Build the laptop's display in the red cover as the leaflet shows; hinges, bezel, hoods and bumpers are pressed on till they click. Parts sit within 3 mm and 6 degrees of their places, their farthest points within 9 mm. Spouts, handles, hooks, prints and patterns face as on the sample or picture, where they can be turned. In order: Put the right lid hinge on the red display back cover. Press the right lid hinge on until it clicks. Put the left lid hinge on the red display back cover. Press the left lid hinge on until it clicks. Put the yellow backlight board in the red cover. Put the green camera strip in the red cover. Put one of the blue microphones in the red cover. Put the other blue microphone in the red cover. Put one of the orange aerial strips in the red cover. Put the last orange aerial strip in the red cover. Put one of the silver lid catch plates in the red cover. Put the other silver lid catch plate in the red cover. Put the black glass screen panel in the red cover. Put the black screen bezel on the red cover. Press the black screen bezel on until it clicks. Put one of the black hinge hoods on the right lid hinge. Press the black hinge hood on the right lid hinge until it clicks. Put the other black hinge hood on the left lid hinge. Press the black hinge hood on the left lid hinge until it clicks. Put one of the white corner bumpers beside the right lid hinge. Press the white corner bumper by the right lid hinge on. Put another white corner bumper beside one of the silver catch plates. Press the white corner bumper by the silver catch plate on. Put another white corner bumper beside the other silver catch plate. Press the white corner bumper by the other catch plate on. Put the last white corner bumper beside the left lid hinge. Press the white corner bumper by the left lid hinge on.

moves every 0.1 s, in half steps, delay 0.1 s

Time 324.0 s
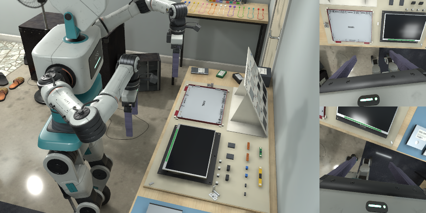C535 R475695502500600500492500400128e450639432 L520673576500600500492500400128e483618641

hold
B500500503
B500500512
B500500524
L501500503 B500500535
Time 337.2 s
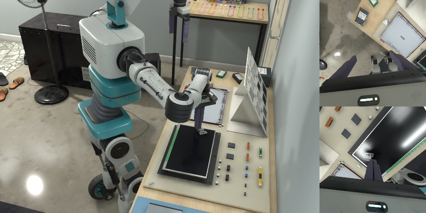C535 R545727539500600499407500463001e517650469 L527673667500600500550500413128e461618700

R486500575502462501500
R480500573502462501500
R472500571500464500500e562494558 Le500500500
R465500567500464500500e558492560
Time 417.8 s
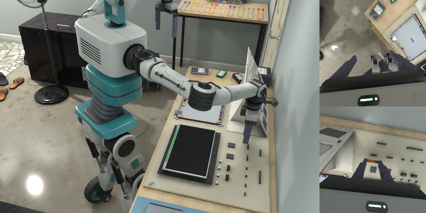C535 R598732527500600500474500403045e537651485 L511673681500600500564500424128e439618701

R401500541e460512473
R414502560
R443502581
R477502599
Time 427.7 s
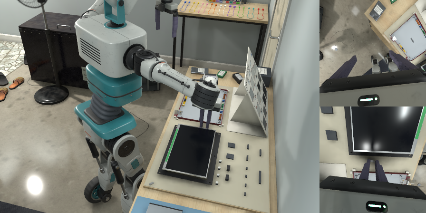C535 R557743558500600500407500536019e541652489 L511673681500600500564500423128e439618701

R509432521500486500500
R517454539497476501500
R523484554497468501500e550486551 Le500500500
R526498560500466500500
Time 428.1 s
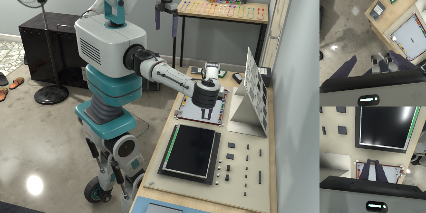C535 R559731563500600500403500526019e543650491 L510673681500600500564500424128e439618701

R529500560503464499500
R527502559502464501500
R526500560500464500500
R526500560501464498500
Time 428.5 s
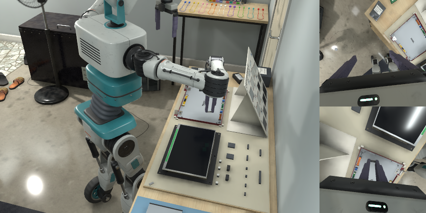C535 R565731576499600500400499499019e553648504 L511673681500600500564500423128e439618701

R526500560501466498500
R527500559501466498500
R527500559500464500500
R526500560500464500500
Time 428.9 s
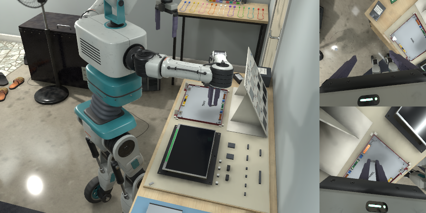C535 R571731590500600500404500472019e560647517 L511673681500600500564500423128e439618701

R526500560501464498500e516490562
R527500559503464499500e513494555
R527498559502466501500
R527500559500466500500
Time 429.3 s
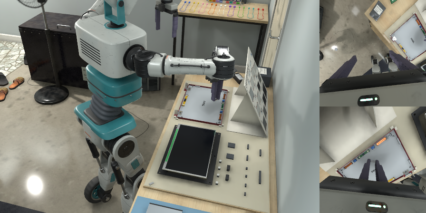C535 R576731603500600500416500446019e563646531 L511673681500600500564500423128e439618701

R527500559501464498500
R526500560501464498500
R526500560501464498500
R527500559501464498500
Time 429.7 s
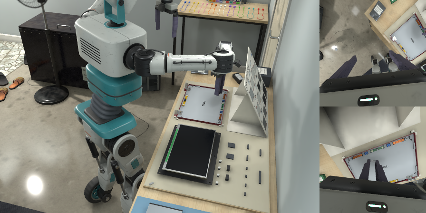C535 R582731616499600500433499425019e564647545 L511673681500600500564500424128e439618701

R527500559501464498500
R527500559501464498500
R527502559501466498500
R529518551501470498500
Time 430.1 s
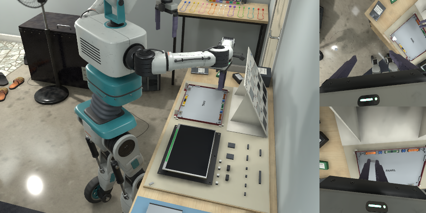C535 R588731630499600500456500410019e563649560 L511673681500600500564500423128e439618701

R531534538501474498500
R526538519501484498500
R518536505
R510524499
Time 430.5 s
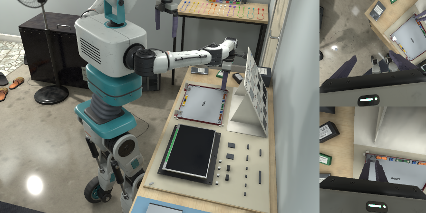C535 R594737638499600500474500403019e559654573 L511673682500600500564500423128e439618701

R505514498
R504506497
hold
hold
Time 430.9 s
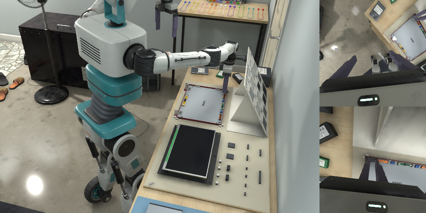C535 R595741638500600500474500403019e558657574 L511673681500600500564500423128e439618701

hold
R500500500
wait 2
R500508500
R501516498500498500500
R501516498
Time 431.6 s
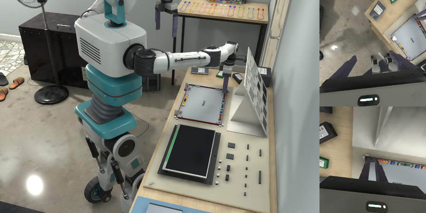C535 R595742638500600500474500403019e558657574 L511673681500600500564500424128e439618701

R500510500
hold
R500502500500500500510
R500502500500500500503
hold
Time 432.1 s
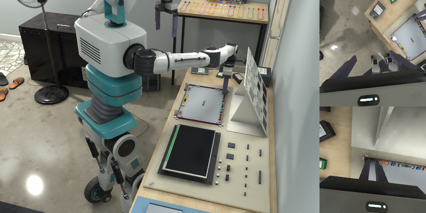C535 R595743638500600500475500403019e558658575 L511673681500600500564500424128e439618701

hold
hold
hold
hold
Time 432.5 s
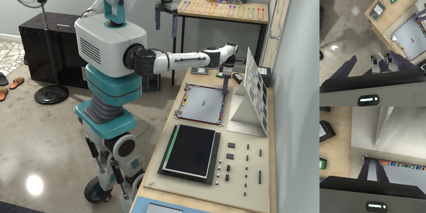C535 R595743637500600500475500403022e558658575 L510673681500600500564500423128e439618701

hold
R500484500
R499464497
R496440486
R487432470499500502512
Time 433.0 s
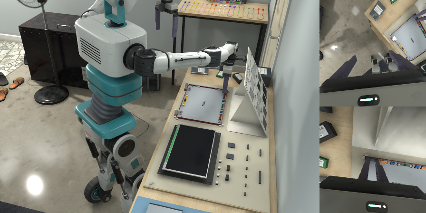C535 R595740637500600500475500403022e559656573 L511673682500600500564500423128e439618701

R477452439
R464482413e523470389 Le501500498
R459498401
R457502400
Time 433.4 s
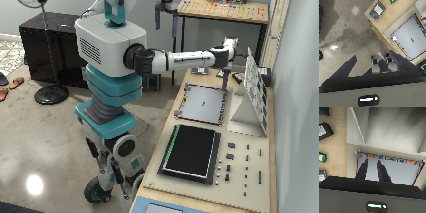C535 R590730625501600500475500403034e564648556 L511673682500600500564500424128e439618701

R457502400499498502500
R460502400
R460502400
R459502401
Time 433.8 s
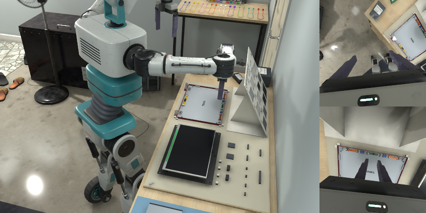C535 R581730603501600500476500403034e563647531 L511673681500600500564500424128e439618701

R459502401
R459502401499498502500
R460500400
R460500400
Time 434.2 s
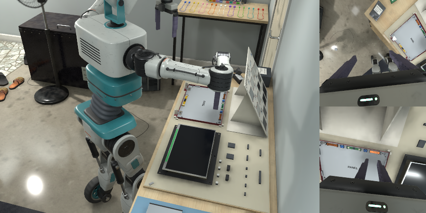C535 R573730581500600501477501403034e556648509 L511673681500600500564500424128e439618701

R459500401
R458502403
R460502404
R465500411e411518434
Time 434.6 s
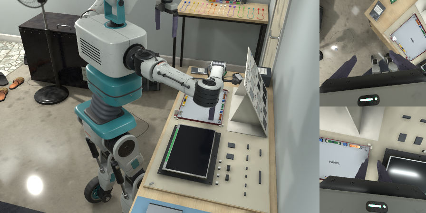C535 R564730559500600501477501403034e540650488 L511673681500600500564500423128e439618701

R473500434
R482500458
R492500477497498501500
hold
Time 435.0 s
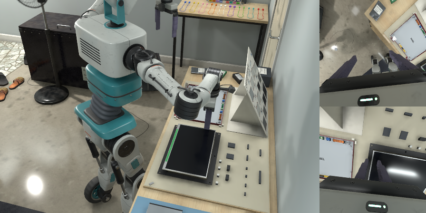C535 R558730544500600501477501403034e524653476 L510673681500600500564500424128e439618701

hold
hold
B500500499
B500500494
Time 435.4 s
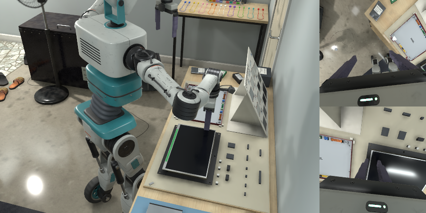C535 R557730543500600500478500402034e524653476 L511673681500600500564500424128e439618701

B500500484
B500500473
R499500497 L501500498 B500500462
B500500452
